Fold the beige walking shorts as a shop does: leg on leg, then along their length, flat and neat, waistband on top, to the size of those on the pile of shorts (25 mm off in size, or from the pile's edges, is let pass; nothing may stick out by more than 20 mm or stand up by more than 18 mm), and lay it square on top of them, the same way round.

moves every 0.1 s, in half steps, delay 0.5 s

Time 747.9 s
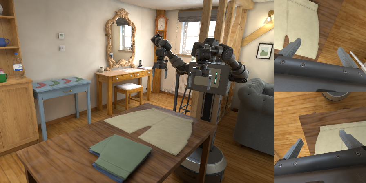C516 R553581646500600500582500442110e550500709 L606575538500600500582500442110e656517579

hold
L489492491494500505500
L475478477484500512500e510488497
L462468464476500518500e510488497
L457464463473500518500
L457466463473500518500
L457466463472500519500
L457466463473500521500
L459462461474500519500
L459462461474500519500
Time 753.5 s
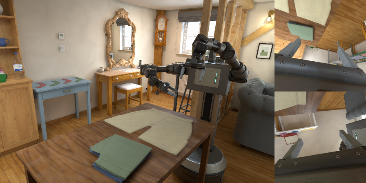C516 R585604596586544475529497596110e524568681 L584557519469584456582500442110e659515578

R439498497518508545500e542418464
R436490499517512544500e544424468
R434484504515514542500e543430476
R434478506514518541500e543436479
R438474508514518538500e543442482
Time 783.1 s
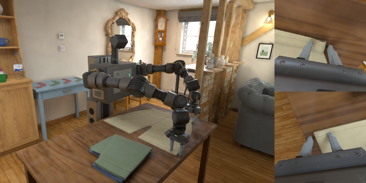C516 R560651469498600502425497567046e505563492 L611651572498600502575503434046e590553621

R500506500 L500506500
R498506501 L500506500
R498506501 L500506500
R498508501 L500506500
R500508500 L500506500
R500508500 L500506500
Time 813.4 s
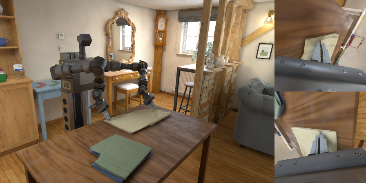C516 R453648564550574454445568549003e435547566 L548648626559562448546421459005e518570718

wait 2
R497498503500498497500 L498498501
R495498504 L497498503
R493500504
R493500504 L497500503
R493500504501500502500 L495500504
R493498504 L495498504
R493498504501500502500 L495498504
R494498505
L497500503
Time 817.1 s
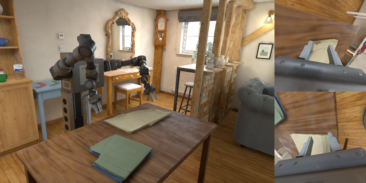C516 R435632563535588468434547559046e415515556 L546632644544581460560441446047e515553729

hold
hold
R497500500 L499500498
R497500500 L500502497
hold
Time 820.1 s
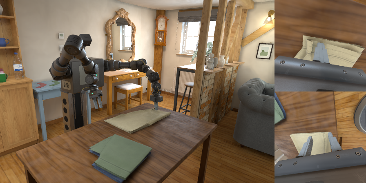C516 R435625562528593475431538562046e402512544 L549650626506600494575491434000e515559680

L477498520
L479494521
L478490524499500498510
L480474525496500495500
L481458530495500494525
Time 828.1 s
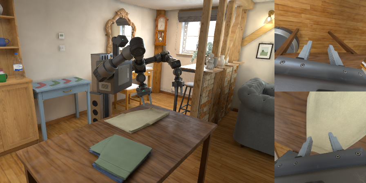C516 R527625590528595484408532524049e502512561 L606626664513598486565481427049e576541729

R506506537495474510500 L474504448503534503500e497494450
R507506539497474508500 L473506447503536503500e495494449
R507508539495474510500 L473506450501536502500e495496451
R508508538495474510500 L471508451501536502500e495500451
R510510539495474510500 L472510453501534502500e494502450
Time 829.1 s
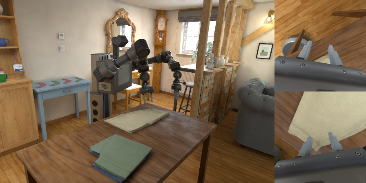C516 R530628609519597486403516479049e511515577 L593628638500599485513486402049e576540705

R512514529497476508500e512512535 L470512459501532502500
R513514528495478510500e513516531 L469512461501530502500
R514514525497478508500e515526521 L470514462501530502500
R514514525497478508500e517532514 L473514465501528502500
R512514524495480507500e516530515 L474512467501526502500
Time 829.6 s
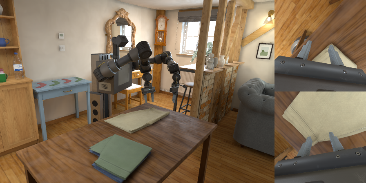C516 R533631619513598486410506457052e514518586 L585631626495599488482487402052e574541691

R514514522497480505500e516530515 L474512470501526502503
R511512522497482505500e515530514 L474512472501524502500
R511512519497484505500e512526514 L476512475501522502500
R510512518497484505500e510524515 L478512477501522502500
R510510515498486504500e510524512 L482510479500518500500
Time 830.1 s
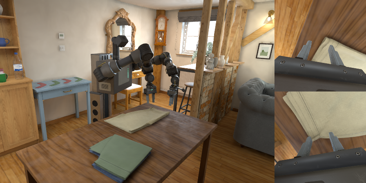C516 R536634626509598485421497439052e518524593 L578634616490599491456488411052e570542679

R507506508498492504500 L487506488500512500500
R503504503
hold
R498500501
hold
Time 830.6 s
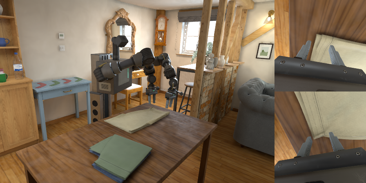C516 R539638631506598483432491427052e521531597 L572638609487599495439488422055e565544670

hold
hold
R500498500
R501498502 L500500503
hold
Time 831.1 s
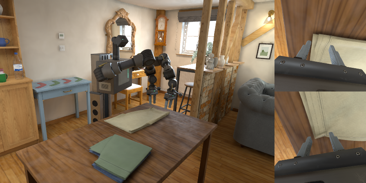C516 R540639632505598482435489425052e522533598 L570639608487599496435488425055e564544667

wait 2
R499506498500500500507 L499506498498500501504
R500514497e508522493 L499514498
R503522497e511532491 L502520499
R507526496e512534492 L502524499
R506528495e510530497 L500528497
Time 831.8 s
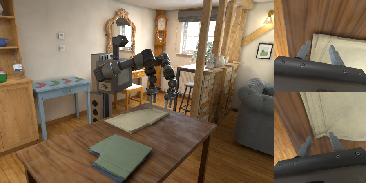C516 R540638632505598482435489425052e522533598 L570639608487599496435488425055e565544668

R505528496 L499528498
R503528497 L499528498
R505526496 L500526500498500501500
R505524496499500498500 L500522500
R503518497e506524498 L500518500
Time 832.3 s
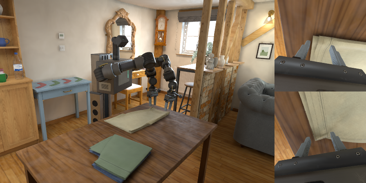C516 R541643632504598482434489425059e524538596 L570643608486599495435487425059e565547668

R500510500e505520496
R500502500500500500500 L500504500
hold
R500500500 L500500500
hold
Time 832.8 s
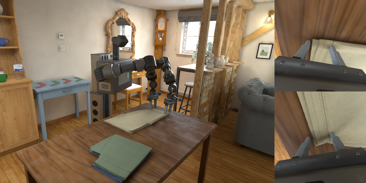C516 R542650631505598481435489425059e526544596 L570650607486599495435486425059e566552667

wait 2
R500502500 L500502500
R500504500 L500504500
R500504500 L500506500
R502504499 L499506498
L497508500
R500502500
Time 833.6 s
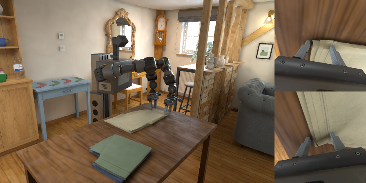C516 R542650630505598481435489425059e526546596 L570650607486599494435487425059e566553666

R499504498
hold
R500504497
hold
hold
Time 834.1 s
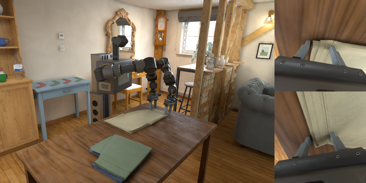C516 R542651630505598481435489425059e527547596 L570651607486599494435487425059e566553666

L497506500501500502500
R500506497500500500500 L497508500504500502500
R500506497502500499500 L497508500506500500500
R500506497503500497500 L497506500506500498500
hold
L497506500
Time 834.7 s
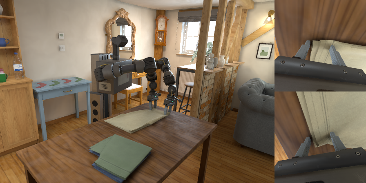C516 R542651630505598482435490425059e527547595 L570651607487599495435487425059e566553666

R500502497498500501495 L497506500501500502495
R500504497
R499504496500500500491 L495506497500500503492
R496504495498500501500
R496504495498500501494 L495506497498500501494
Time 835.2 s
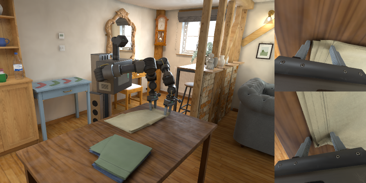C516 R542652630507599484435493425059e527547593 L570652607489599498434492425059e564553663

R495504494 L493506495
R496504493498500501494 L493506495500500500494
R496504493 L493504495501500502500
R498504494500500500496 L496504495501500502496
R496504493 L496506495
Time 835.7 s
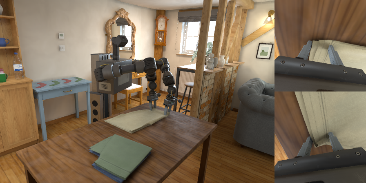C516 R542652630507598484435492425046e527547593 L570652607488599498435491425045e564554663

R496504495500500500494 L495506497498500501495
R496504495498500501500 L495506497
R497504497498500501495 L496506495501500502494
R496504495 L496506495501500502500
R496506495500500500495 L496506495500500500495
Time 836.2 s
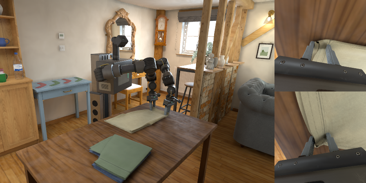C516 R541652629506598483435491425036e527547593 L569652606488599498435490425036e563554662

R498504494 L496506495
R498504494501500502494 L497508497500500500495
R495506494500500503500 L496506495
R495506494498500501493 L495506497501500502493
R495504494 L495506497
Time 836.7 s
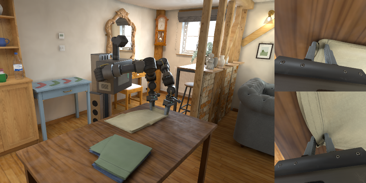C516 R540652628506598482435490425023e526547593 L568652605487599497435489425022e563554662

R495504494500500500493 L496506495498500501493
R495504494500500503493 L495506494498502501493
R496506495500500503495 L496508495501502502495
R499506496500500500495 L497506497501500502495
R497504497500500500495 L496506498500500500495
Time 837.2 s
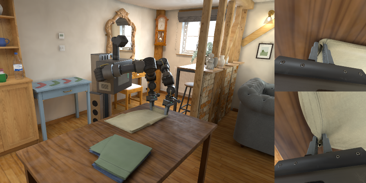C516 R539651627505598482435489425015e526547592 L567652604487599496435489425015e563554662

hold
R499506498 L499506498
hold
hold
hold
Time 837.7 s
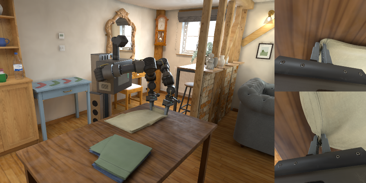C516 R539651626505598482435489425010e526547591 L567651603486599496435488425008e563554661

R497498497502500499500 L497500497
R496488495503500497500 L496490495
R493478492505500496500 L493480492498500501500
R492470491505500496500 L492470491497500503500
R491462489505500496500 L491462489497500503500
R490456488505500496500 L490458488495500504500
R487454485507500496500 L486454483495500504500
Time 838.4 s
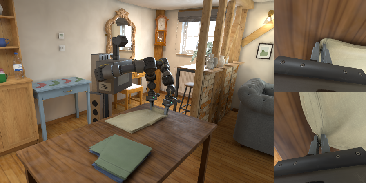C516 R539651626505598482435490425008e526546591 L566651603486599496435488425007e563554662

R484452482507500496500 L483452480495500504500
R480452477506500495500 L480452477494500505500
R479452476506500495500 L479452476494500505500
R481452474506500495500 L479452473494500505500
R477456473506500495500e468458454 L478456471497500505500
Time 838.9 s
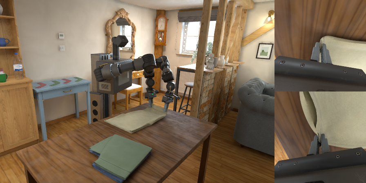C516 R536642623509599486434495425008e524540584 L564642600484598493435484425007e563549663

R477460473506500495500 L477460470497500505500
R477462473506500495500 L475462471495500504500
R478468474505500496500 L478468474495502504500
R482472476505500496500 L480472477495502504500
R484480482 L486478480
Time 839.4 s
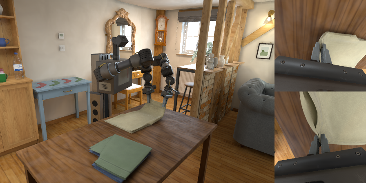C516 R532630618513599492434502425008e518530572 L560631595480597489436479426007e561543663

R488484486502500499500 L490484485497498503500
R493492492 L493492492
hold
L500500500
hold
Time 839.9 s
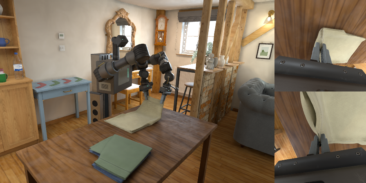C516 R526621611518598497435510425008e509522561 L554621587476596485437473427007e557539659

hold
hold
hold
R501498502 L500500503 B500500498
R501498504 L501500504 B500500496
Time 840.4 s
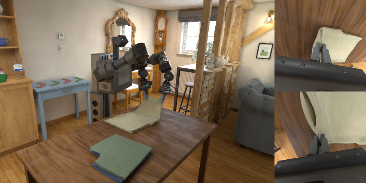C516 R525619609518598497435510425008e507521559 L553619586476596484437472427007e556539659

R501498504502498499500 L503500503 B500500494
R501500504 L504500505 B500500492
R504500505 L507500508499498498500 B500500490
R507500508500498500500 L508498512499496498500 B500500488
R508500512500496500500 L510498515500496500500 B500500486
R507500515500494500500 L513500518500496500500 B500500485
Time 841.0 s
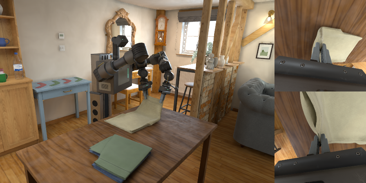C516 R525619609518598497434510425008e507520559 L552620586476596485437472428007e557539659

R507500515500494500500 L514500520500494500500 B500500484
R512500516500494500500 L517500523500494500500 B500500482
R513498518500494500500 L518500524500494500500 B500500480
R514498520500494500500 L519498526500494500500 B500500479
R514500522500492500500 L519498528500492500500 B500500479
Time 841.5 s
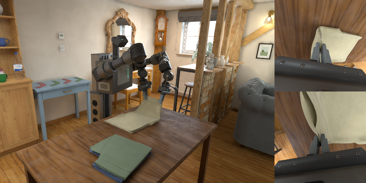C516 R524619607519598497433510426008e503521557 L551619584476596485435472429007e558538657

R515500524500492500500 L522498531500492500500 B500500478
R517500525502492499500 L526500533500492500500 B500500477
R518500524502490499500e508498519 L524500534500492500500 B500500477
R517500525500490500500 L524500534500490500500 B500500476
R517498525500490500500 L527500535500490500500 B500500475
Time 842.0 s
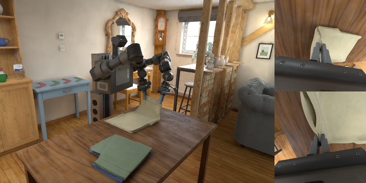C516 R523619606518598497432510428008e498522557 L550619582476596485434473430007e563538655

R518498527500492500500 L527500535498490501500e525492542 B500500475
R521500527500490500500 L527500535500490500500e524494540 B500500476
R519500528500490500500 L527498538500490500500e525498539 B500500477
R519498528502490499500 L527498538501492502500e527500540 B500500477
R519498528502490499500 L527500538500492500500 B500500477
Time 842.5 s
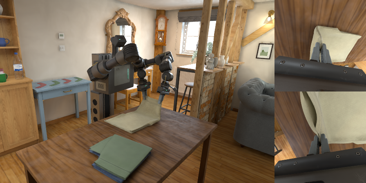C516 R522619606518598497432510428008e492522557 L549620581476596485434473430007e569538653

R518500527500490500500 L527500535500490500500 B500500478
R517500525500492500500 L526500533500490500500 B500500479
R518500524500492500500 L526500533500492500500 B500500480
R517500525500492500500 L523500533500492500500 B500500482
R517500523500492500500 L522498531500492500500 B500500483
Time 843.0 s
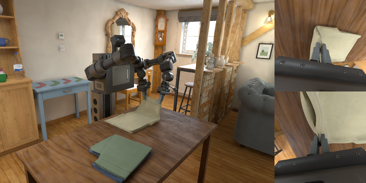C516 R522619605518598497431511428008e486522559 L549619581475596486434472431007e575537652

R515500521500492500500 L522498529500492500500 B500500485
R513500518502492499500 L519498526500494500500 B500500486
R510500518502494499500 L517500523500494500500 B500500488
R509498516500494500500 L515500521500494500500 B500500489
R510498515 L513500518500496500500 B500500491
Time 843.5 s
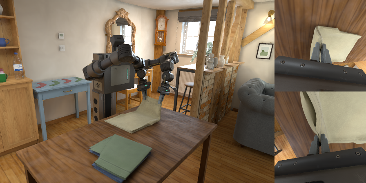C516 R523619606518598497431510428008e482523561 L549620581476596485434472430007e580537651

R509498513500496500500 L512498516500496500500 B500500493
R508500512500496500500 L510498515500496500500 B500500496
R505500509 L508500512 B500500498
R504500507502498499500 L508500509500498500500
R504500505502498499500 L505500506
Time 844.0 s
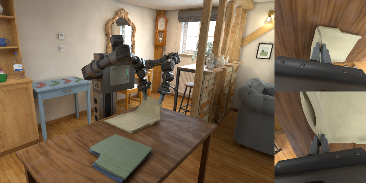C516 R523619607518598497433510427008e480524563 L550620583476596485435473429007e583538651

R503500503 L503498503500498500500
L501498502
hold
hold
L500500500
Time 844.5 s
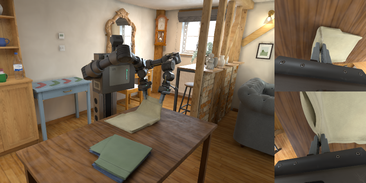C516 R524619608518598498434511426008e480524564 L551620584476596485436473428007e585538653

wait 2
R496492495 L496492495
R491484489500498497500 L491484489499498498500
R484478485 L484476482500498497500
R480474480503498497500 L479472479502500496500
R477468473503500497500 L476468475503500497500
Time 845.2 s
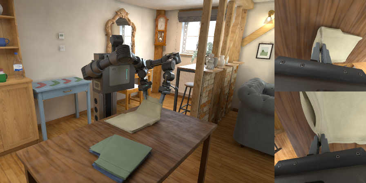C516 R525619608518598498434511426008e480525565 L552619585476596485436473428007e586538654

R474466470505500496500 L474468470503500497500
R471466467 L473466465505500496500
R467466462506500498500 L467464462505500496500
R465466459505500496500 L465466459505500496500
R464468458505500496500 L462468456503500495500
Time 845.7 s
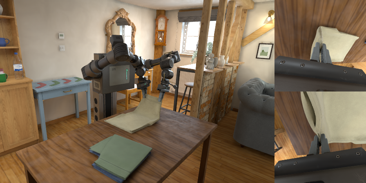C516 R522615606520598499435512425008e476522561 L549615582478596485437474427007e583535651

R464472458505500496500 L464472458503500495500
R464476458505500496500e435490458 L464476458505500496500
R463482460503500497500 L465480459503500497500
R466484461504500499500 L466484461503500497500
R470488465504500499500 L470488465503500497500
